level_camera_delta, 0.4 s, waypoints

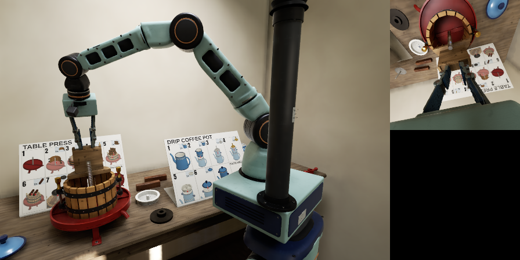R -406 178 726, -16 93 33, -89 1 -46, 27. Base. Camera 481, 0 19 98, 100 1 0

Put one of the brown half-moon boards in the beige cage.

R501509499500500500473 B500500500
